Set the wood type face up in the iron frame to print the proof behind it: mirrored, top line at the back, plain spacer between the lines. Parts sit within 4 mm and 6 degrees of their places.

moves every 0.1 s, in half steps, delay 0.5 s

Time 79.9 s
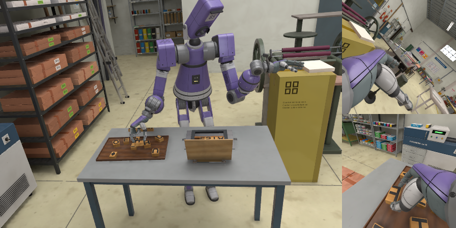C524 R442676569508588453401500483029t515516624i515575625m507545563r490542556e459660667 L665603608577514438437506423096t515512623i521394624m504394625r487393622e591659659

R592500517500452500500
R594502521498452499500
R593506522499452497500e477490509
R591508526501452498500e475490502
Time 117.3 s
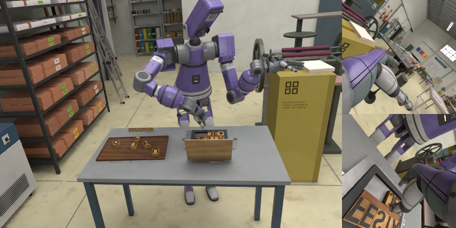C524 R524677601541591491521500598038t515511624i515582626m507544574r490540566e443601603 L665603608577514438437506423096t515512623i521394624m504394625r487393622e590658659

R395500501500538500500e427478591
R397500500500540500500
R399500501500544500500
R399500501500548500500
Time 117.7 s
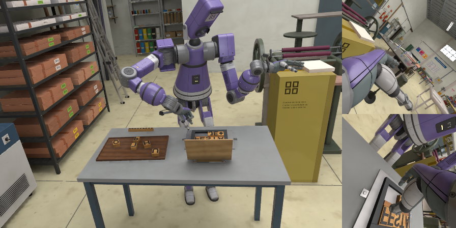C524 R504675601540590484538500592038t515510624i515582626m507544574r490540566e423597618 L665603608577514438437506423096t515512623i521394624m504394625r487393622e590659659

R405500500500548500500
R410500499500548500500
R415502499500550500500
R421502501499548502500
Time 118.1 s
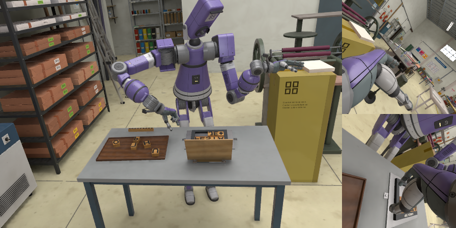C524 R479675600532590471568500574038t515510624i515582626m507544574r490540566e409593638 L665603608577514438437506423096t515512623i521394624m504394625r487393622e590659659

R423500500499548502500
R426500500500548500500
R429500499498548499500
R432500498497548501500e498490554
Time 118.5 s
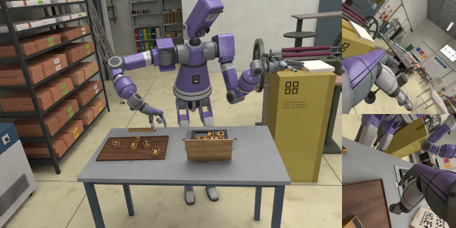C524 R461675600522590462587499548038t515510624i515582626m507544574r490540566e403589657 L665603608577514438437506423096t515512623i521394624m504394625r487393622e590659659

R436500499499548502500
R437500497500550500500
R441502500500548500500
R440500497499548502500
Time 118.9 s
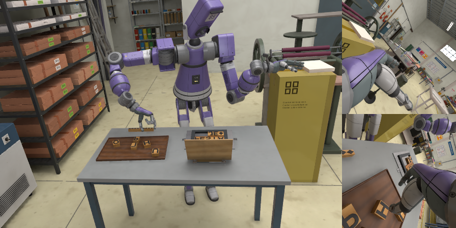C524 R443675600505590456599500510038t515510624i515582626m507544574r490540566e402585669 L665603608577514438437506423096t515512623i521394624m504394625r487393622e590659659

R442500498499548502500
R444500497499548502500
R444502497499550502500
R447506497499548502500
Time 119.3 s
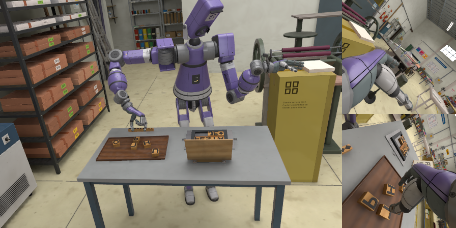C524 R430675599491590457598500478038t515510624i515582626m507544574r490540566e402583678 L665603608577514438437506423096t515512623i521394624m504394625r487393622e590658659

R448510495499548502500
R448516495499548502500
R451520494499548502500e498486463
R451526494499546502500e497490453
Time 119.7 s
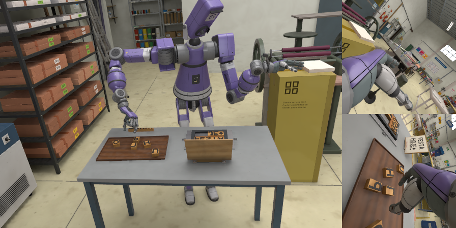C524 R416675599473589464581500441038t515510624i515582626m507544574r490540566e403581682 L665603608577514438437506423096t515512623i521394624m504394625r487393622e590658659

R460532495499540502500e497504460
R464534496499536502500e498514463
R474534500499526502500e499518473
R484528499500518500500
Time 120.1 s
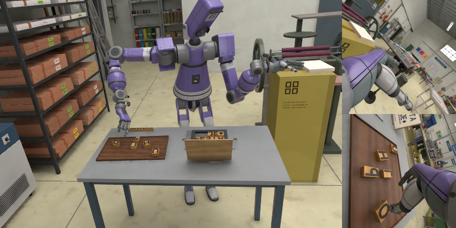C524 R404679598462589476554501416038t515510624i515582626m507544574r490540566e403578677 L665604608577514438437506423096t515512623i521394624m504394625r487393622e590659659

R491516499
R497504501
hold
hold
